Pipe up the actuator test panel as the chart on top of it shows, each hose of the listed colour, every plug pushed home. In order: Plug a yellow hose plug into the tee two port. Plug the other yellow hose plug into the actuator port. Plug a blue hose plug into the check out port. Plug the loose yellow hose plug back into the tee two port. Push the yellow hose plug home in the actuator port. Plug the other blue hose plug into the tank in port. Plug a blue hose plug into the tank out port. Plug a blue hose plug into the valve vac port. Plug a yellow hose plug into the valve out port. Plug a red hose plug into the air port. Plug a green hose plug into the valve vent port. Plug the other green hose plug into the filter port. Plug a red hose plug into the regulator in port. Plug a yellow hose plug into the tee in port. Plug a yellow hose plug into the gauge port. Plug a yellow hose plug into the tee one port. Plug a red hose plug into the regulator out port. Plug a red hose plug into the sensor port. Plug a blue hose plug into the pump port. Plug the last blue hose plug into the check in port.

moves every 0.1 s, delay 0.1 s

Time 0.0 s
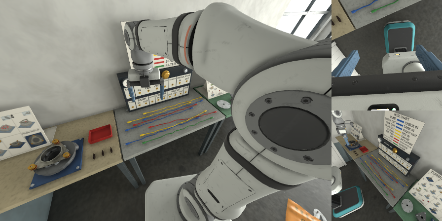C544 R480573345500600500599500514110e533514268

hold
B500500496
B500500487
B500500472
B500500455
R501500501 B500500438
B499500423
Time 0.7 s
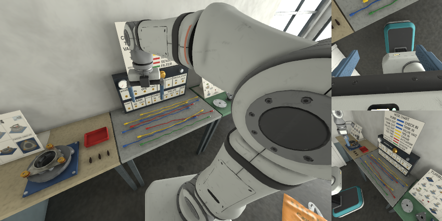C544 R480573345500600500599500514110e532514268

R501500500 B499500412
B500499400
R501500501 B501499392
B499501386
R499500498500501500500 B498501385
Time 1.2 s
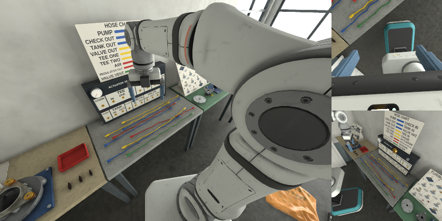C544 R481573346499600500599501514110e532514267

R499499497 B501496394
B501497401
B498501412
B500497428
R501500500 B502494445
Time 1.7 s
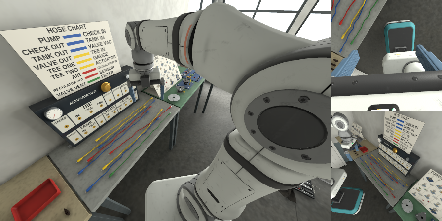C544 R481572346500600500599500513110e534514270

B500496459
B500497473
R497499496501499500500 B504495486
R502500502500499500500 B511495492
R500501503 B519496499
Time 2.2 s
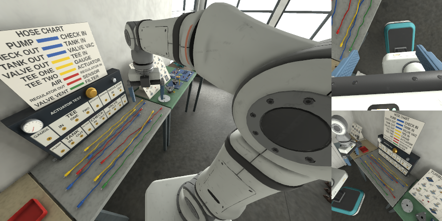C544 R481573345499600500599501514110e532514267

B527497505
B535497511
B541498513
B545499514
B548500514
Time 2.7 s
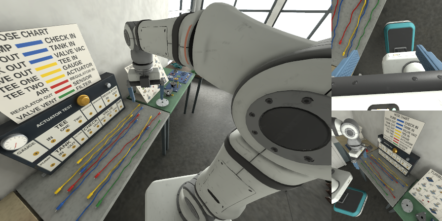C544 R480573345499600500599501514110e533514265

B550500514
B550501514
B548501514
B544501514
B538502514
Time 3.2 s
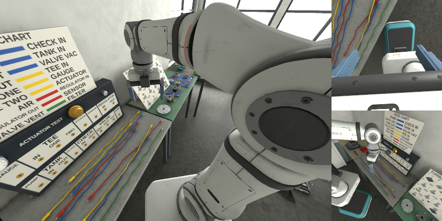C544 R480573345500600500599500514110e533514265

B531502514
B523502513
B515502512
B506503511
B501503514
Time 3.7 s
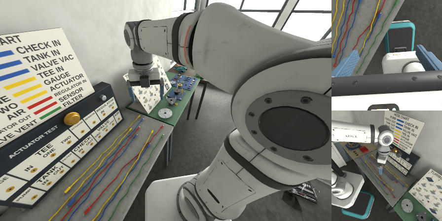C544 R480573345500600500599500514110e533514267

B500504521
R499500499 B500504532
B500504545
B500504557
B500504569
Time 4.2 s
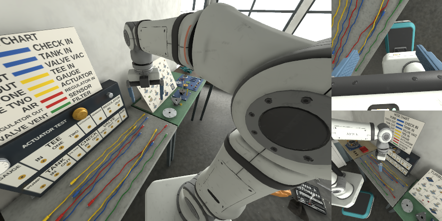C544 R480573345499600500599501514110e533514268

R499500500 B500504581
B500505593
B501505601
B501506607
R499500500 B502505612
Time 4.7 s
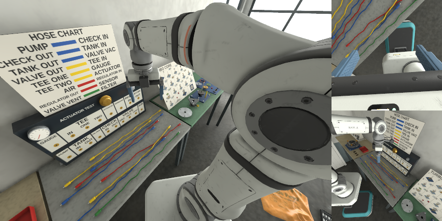C544 R480573345500600500599500514110e533514268

R500500499500499500500 B501506615
B502507615
B503508613
B502507610
B500506605
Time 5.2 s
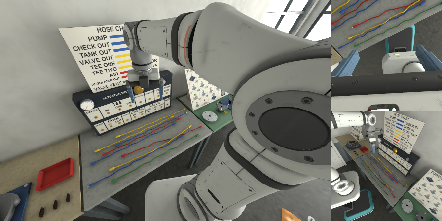C544 R480573345500600500599500515110e533514267

B500508599
B500510590
B498507581
B498508575
R502498499 B500511562
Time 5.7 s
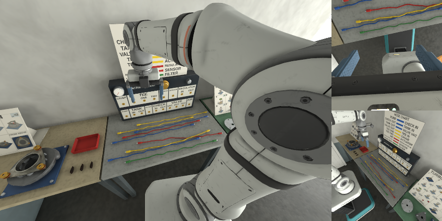C544 R480573345500600500599500515110e532514268

B498509548
R501500501500501500500 B496508537
R504498497 B497510524
hold
R499502503
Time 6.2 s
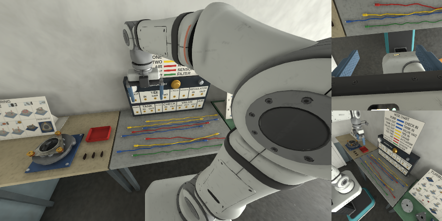C544 R480573345500600500599500514110e533514268

hold
hold
hold
hold
hold
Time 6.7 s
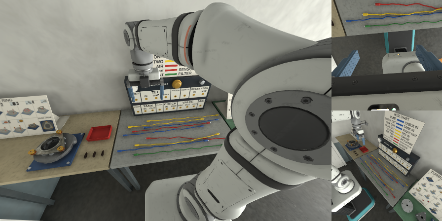C544 R480573345500600500599500514110e533514268

hold
hold
hold
B500500500
R500502500
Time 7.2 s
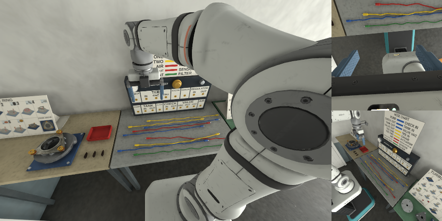C544 R480573345500600500599500514110e532514268

R500506500e500506500
R500511500e500512500
R500514500e500516500
R500517500e500518500
R500521500e500520500
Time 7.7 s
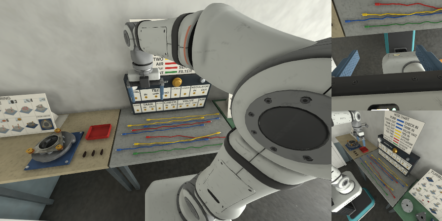C544 R480573345500600500599500514110e532513268

R500525500e500521500
R500525500e500521500
R500523500e500521500
R500521500e500521500
R500521500e500521500
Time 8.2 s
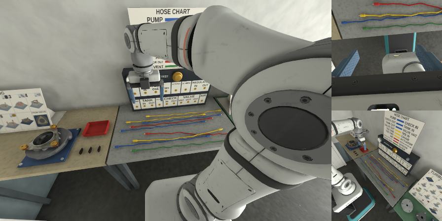C544 R480575345500600500599500514110e532514268

R500521500e500521500
R500520500e500521500
R500520500e500521500
R500520500e500521500
R500521500e500521500
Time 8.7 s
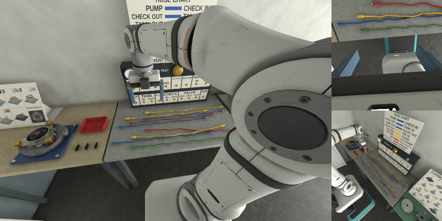C544 R480575345500600500599500514110e532513268

R500521500e500521500
R500520499e500521500
R500521500e500521500
R500521500e500521500
R500520500e500521500
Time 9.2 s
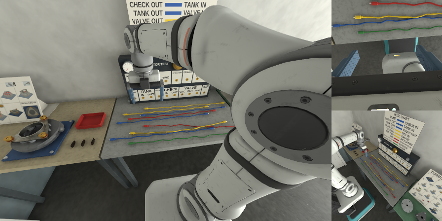C544 R480575345500600500599500514110e532514268

R500521500e500521500
R501520500e500521500
R501520500e500521500
R500520500e500521500
R500521500e500521500
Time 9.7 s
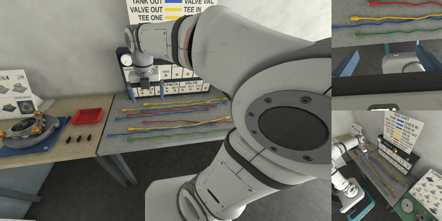C544 R480575345500600500599500514110e532514268

R500521500e500521500
R500521500e500521500
R500520500e500521500
R500520500e500521500
R500520500e500521500
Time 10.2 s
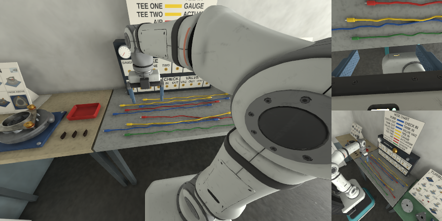C544 R480575345500600500599500514110e532513268

R500521500e500521500
R500521500e500521500
R500521500e500521500
R500518500e500521500
R500515500e500521500
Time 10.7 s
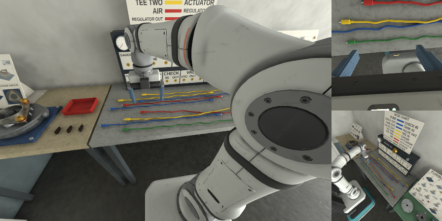C544 R480574345500600500599500514110e532513268

R500511500e500516500
R500506500e500509500
hold
hold
R500501501500500500460
R498501510501498500460
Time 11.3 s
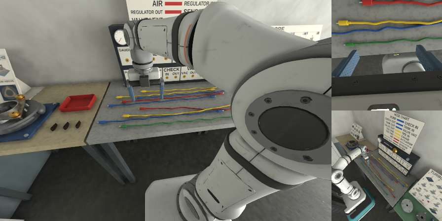C544 R480572345500600500599500514110e532514268

R497501520503494500460
R496501524505490501460
R496501523506487501460
R496501523508484502460
R496502524508483503460
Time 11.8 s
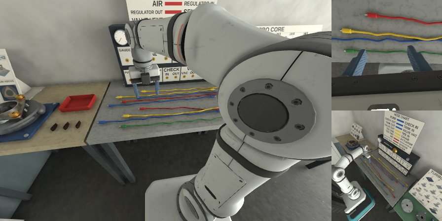C544 R479573354498600506596500527073e530514272

R497502523508483504460
R496503523508483504468
R495504523508483504500
R495504522507483505500
R495506522507483506500
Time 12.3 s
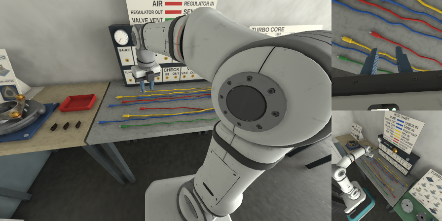C544 R476574367488598518583500556028e529514275

R496506522507483506500
R496506522506483506500
R495507522506483506500
R495508522506483507500
R495508521505483508500
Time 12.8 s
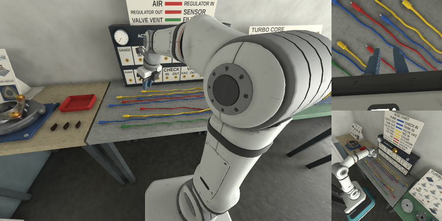C544 R474578379471593523562500579023e528515280

R495509522504483508500
R495510521504483508500
R495510520504483508500
R495510520503483508500
R494511520502482508500
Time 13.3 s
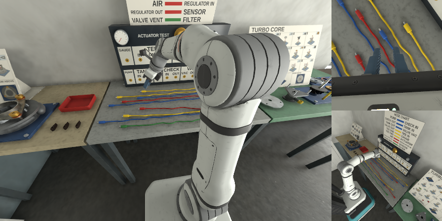C544 R471583391450585516531500595023e526518295

R494511520502482508500
R494511520501483509500
R495512520501484509500
R494514521500485508500
R494513521500486507500
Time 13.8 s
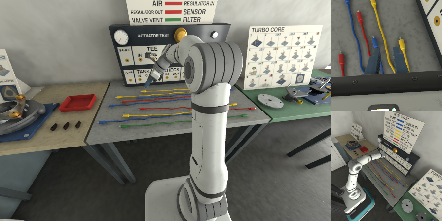C544 R468588401436577502503500600023e525524310

R494513520500491505500
R495512518500496502500
R497506510500499501500
R499502504
hold
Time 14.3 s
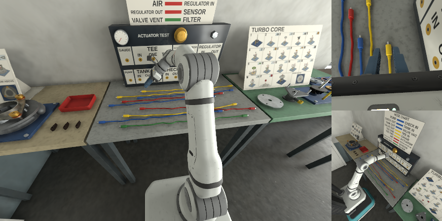C544 R466595410431572492488500599023e523533325

hold
R495507499
R491513499
R489519500
R491520500
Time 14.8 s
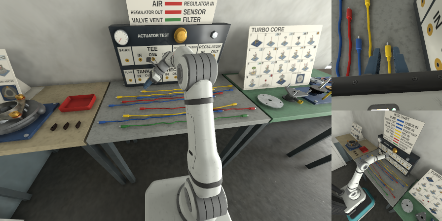C544 R463598410431572492488500599023e522534326

R495517499
R498512499
R500505500
hold
hold
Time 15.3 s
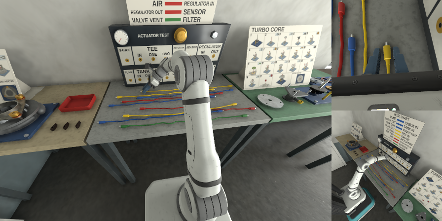C544 R461605410431572492488500599023e521535328

R500500500500500500477
R500500500
hold
hold
hold
hold
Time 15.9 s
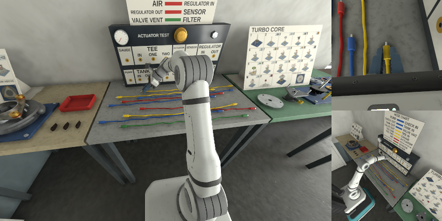C544 R461605410431572492488500599013e521535328

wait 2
R500488499
R501476499500501500500
R507465494500506499500
R512463490500511500500
R517464485500516500500
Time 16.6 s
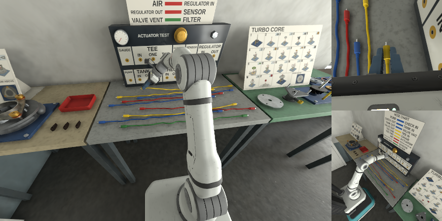C544 R462596409431572494492500600012e522532323

R520471483500518500500
R522475481500519499500
R523477481500519499500
R523479480500520499500
R524480479500520500500
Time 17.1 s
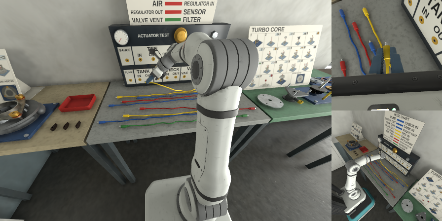C544 R473581400433572517524500597012e528520300

R525481478500519500500
R525482479500519499500
R525483479500520499500
R525483479500520499500
R526482480500519500500
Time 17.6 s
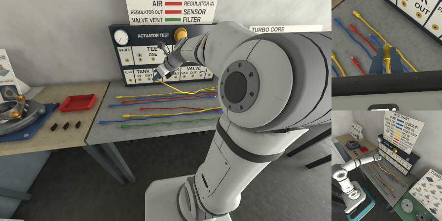C544 R486571389443572540557500582012e532514274

R526481481500519500500
R527480483500520499500
R528480487500520499500
R527478498500520500500
R523478508499519500500
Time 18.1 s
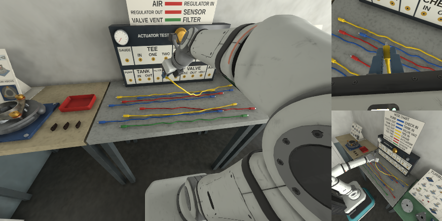C544 R500561380461572557583500556012e535515254

R514483522499519499500
R506489532500520499500
R499493541501519500500
R495495546501517500500
R493497551500511500500
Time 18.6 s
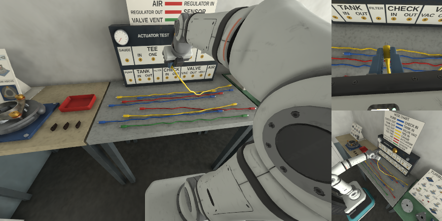C544 R507553392484573567597500524012e534514261

R492499554500505500500
R493502551
R494504544501501501500
R496504534
R497503523
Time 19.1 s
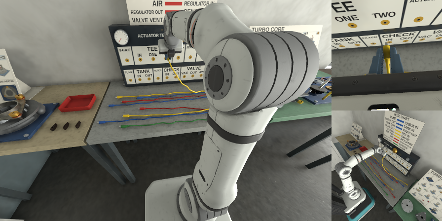C544 R503553418491573568599500514012e529516287

R498502512
hold
hold
hold
hold
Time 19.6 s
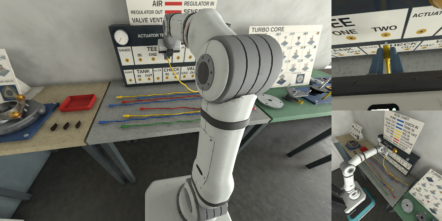C544 R502554425491572568599500513012e527518294

R500505503
R499509506501499500500
R499511508
R499508507
R499506507501500500500
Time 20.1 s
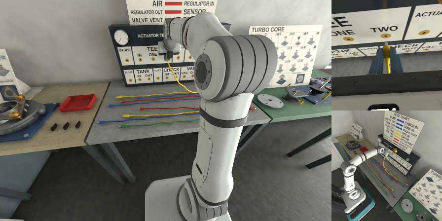C544 R502558427490572569599500514012e527518295

R499504507
R499502507
R499500508
R499500508
R499500507
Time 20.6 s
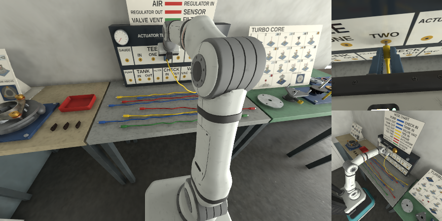C544 R501559431490571569599500514012e527519299

R499501508
R499502510
R499502512
R498502513
hold
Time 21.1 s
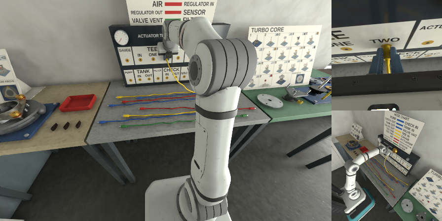C544 R501559434490572568599500514012e526520303

R499502509
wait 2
R500501504
R500500499
R500500498
hold
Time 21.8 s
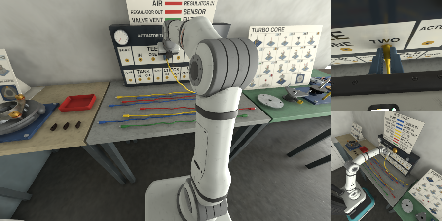C544 R501559433490571569599500514012e526520301

hold
R500500498499500500511
hold
hold
hold
hold
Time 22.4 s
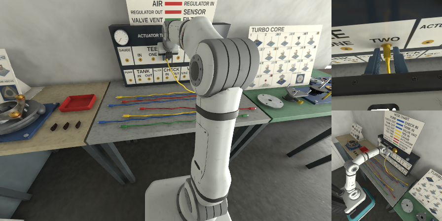C544 R501559433490572569599500514023e526520301

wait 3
R502492493
R505484484
R514478477501501500500
R525481475500504500500
R539490480500509500500
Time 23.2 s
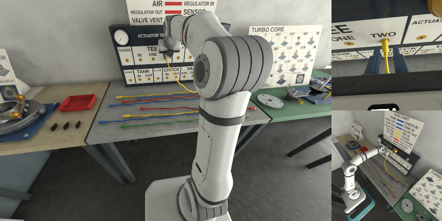C544 R505553426491571570599500513023e529517292

R550500488501514500500
R554509496501518500500
R553513499501519500500
R552516501500519499500
R552517503500519499500
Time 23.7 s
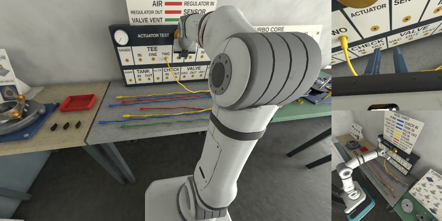C544 R528554421508570571599500488023e531516287

R551518504501520499500
R551518504501520499500
R551517504501519499500
R552517504501519499500
R552517504501520499500
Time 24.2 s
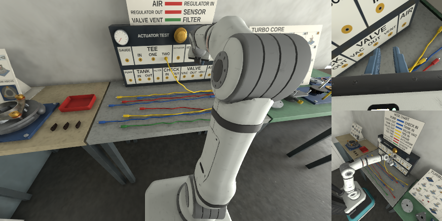C544 R556563423532569564589500455023e534517292

R551518504501520499500
R551518504501519499500
R551517504501519499500
R551518504501519499500
R550520504500519499500
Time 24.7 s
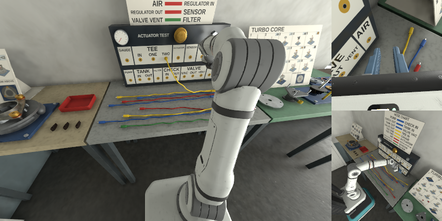C544 R583573425553568550568500427023e539521304

R550523504500519499500
R547525505501518499500
R541527505501514499500
R534527504500510499500
R523524504500505499500
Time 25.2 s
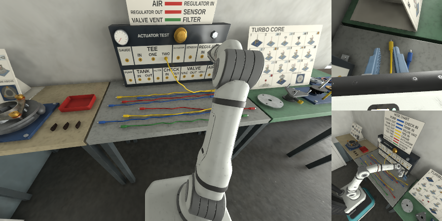C544 R608585427567567531542500409023e547530320

R513520503
R505511501
hold
hold
hold
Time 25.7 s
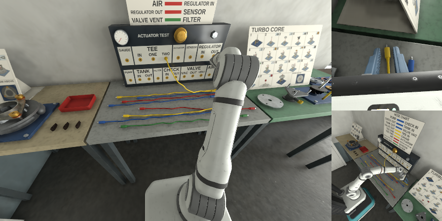C544 R615594429569567528538500407023e550534325

R503507502
R506514503
R508521503
R506521502
R504517501
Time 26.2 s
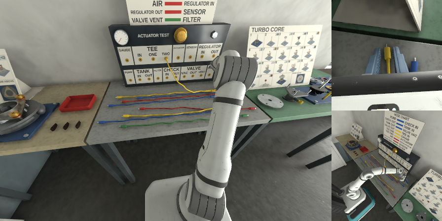C544 R617600430569567528538500407023e551536327

R501512501
R500505500
R500502500
hold
R500500500500500500477
hold
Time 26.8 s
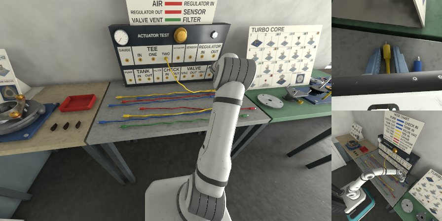C544 R618605430569567528538500407023e552537329

hold
hold
hold
hold
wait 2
R500489499
